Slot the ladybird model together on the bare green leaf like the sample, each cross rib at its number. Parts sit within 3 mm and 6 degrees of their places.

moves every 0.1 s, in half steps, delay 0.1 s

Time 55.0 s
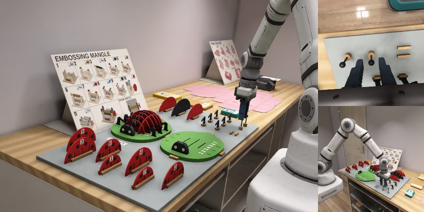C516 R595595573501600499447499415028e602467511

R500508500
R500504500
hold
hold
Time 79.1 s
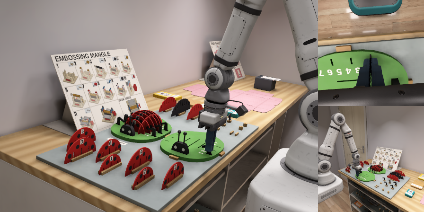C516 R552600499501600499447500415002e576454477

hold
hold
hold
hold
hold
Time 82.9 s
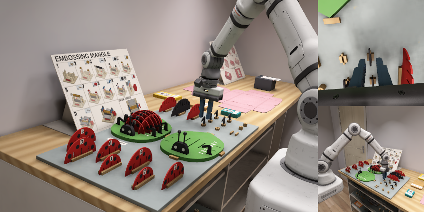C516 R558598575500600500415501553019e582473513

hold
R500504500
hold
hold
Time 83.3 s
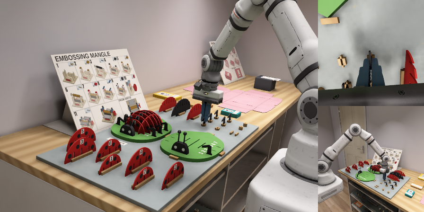C516 R558600575500600500415501553002e582475515

R500490500
R499478497500498500500
R492470486500488500500
R481472471500474500500
R465480451500458500500
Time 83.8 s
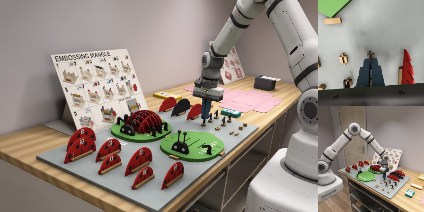C516 R557597574500600500414500551002e582473513

R454488436500448500500
R448494427500442500500
R446496427500442500500
R446498427498440499500
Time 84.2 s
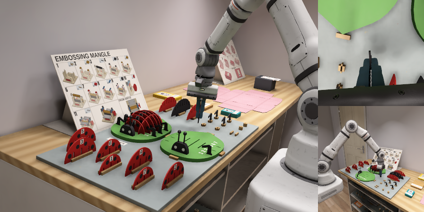C516 R549594562500600500402500519002e579468505

R448498427498440499500
R448500427499440502500
R449500425499442502500
R447500425500442500500
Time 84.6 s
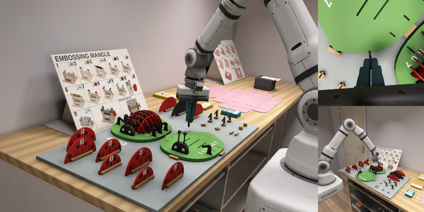C516 R538594547500600500403500477002e573464497

R446500427498442499500
R448502427498440499500
R449504430499442502500
R456506436499448502500
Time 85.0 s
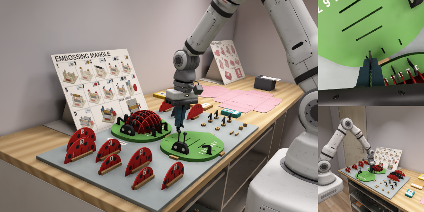C516 R528594532501600500420500439002e568463490

R462506447500458500500
R473508464498470499500
R483510477498480499500
R493506489500490500500
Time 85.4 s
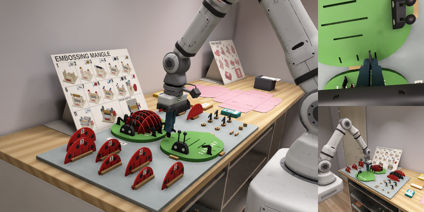C516 R520595521501600500443500418002e563463485

hold
hold
hold
hold
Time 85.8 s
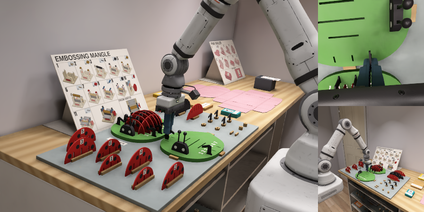C516 R519596520501600500447500415002e562463484

R502504501
R502508501
R500510500
R501510498
R501512498
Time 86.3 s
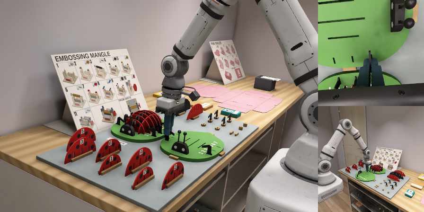C516 R519597520501600500446500416002e562464485

R501516498
R500520500498500499500
R500500500
hold
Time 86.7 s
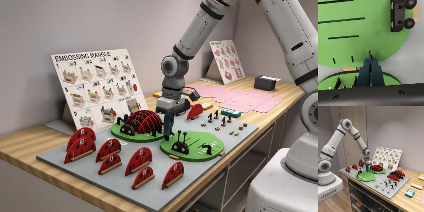C516 R519597520501600500446500416002e562464485

hold
hold
hold
hold
R500500500
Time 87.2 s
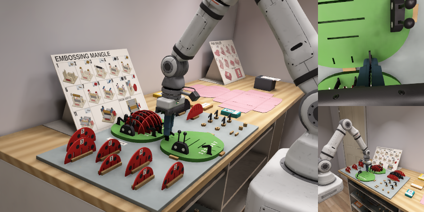C516 R519598520501600499446500416002e562464485

R501500498
R501502498
hold
R500504500
R500504500
R500506500
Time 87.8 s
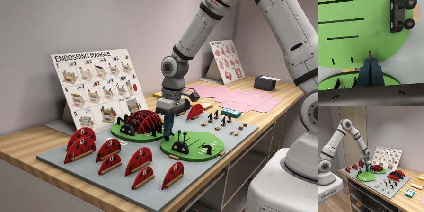C516 R519598520501600499446500416002e562464485

R500508500
R500510500
R500510500
R500510500
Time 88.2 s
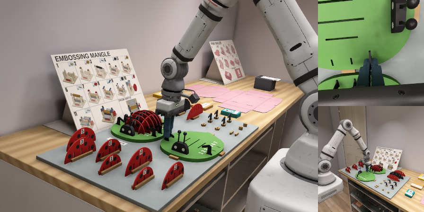C516 R519599520501600499446500416002e561465486

hold
hold
R500504500500500500510
hold
R500502500
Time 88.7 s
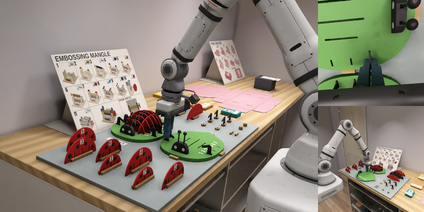C516 R519600520500600500446500416002e561465486

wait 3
R500500500
hold
hold
R500488500
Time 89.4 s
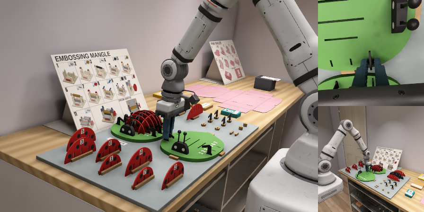C516 R519600520500600500446500416012e561465486

R502474501
R504458501500496500500
R510452508500490500500
R527458525500478500500
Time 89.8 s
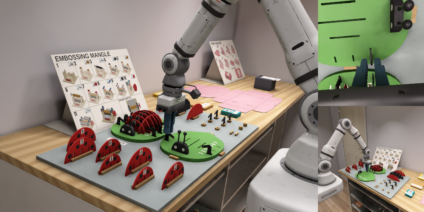C516 R520594520500600500448500415012e563463484

R547470545500466500527
R566480563500454500500
R577486574500446500500
R582492578500442500500
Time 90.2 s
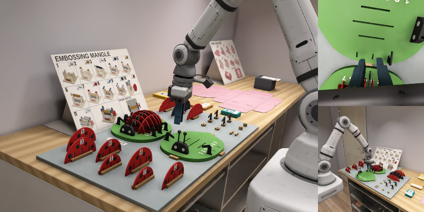C516 R530588530500600499472499404024e571459485

R584494578501440498500
R584496578501440498500
R584498578501440498500
R583500580500440500500
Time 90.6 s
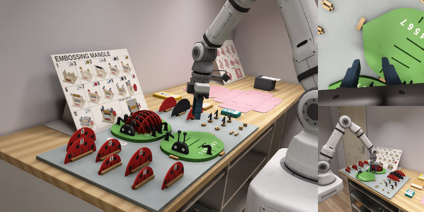C516 R547587546500600499513499401039e579459492

R583502580501440498500
R583502580501442498500
R582504578503442499500
R581506575500444500500
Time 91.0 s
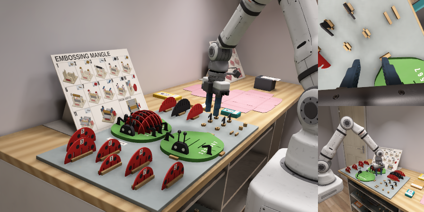C516 R563588562501600498552498414039e586462501

R576508571500446500500
R562512562501454498500
R550516549501462498500
R533516532501472498500
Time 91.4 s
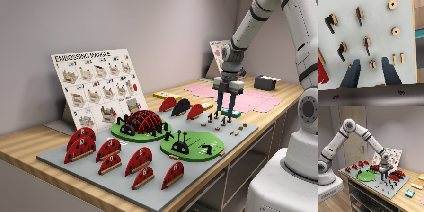C516 R578590576501600498578498438039e593467509

R519516518502482501500
R508510507502492501500
hold
hold
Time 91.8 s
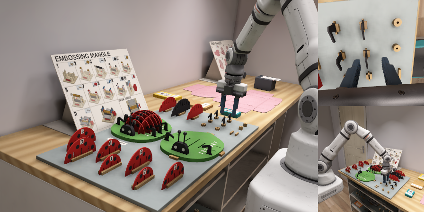C516 R581592579501600499585499447039e595470513

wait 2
R495508502500500500480
R490516505
R487528506
R490534505
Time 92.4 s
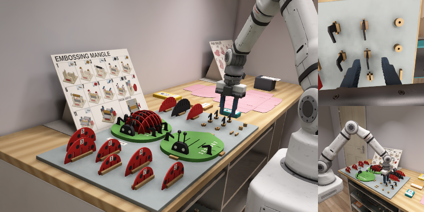C516 R580594580501600499585499447034e594471514

R495530502
R499520502502500501481
R500510500
R500506500
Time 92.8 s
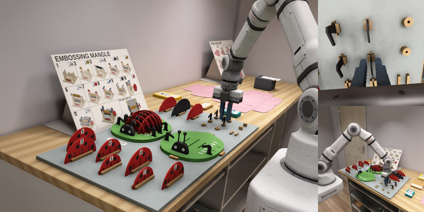C516 R579600580501600499585499447010e593474517

R500502500
hold
hold
R500490500
R499478497500502500500
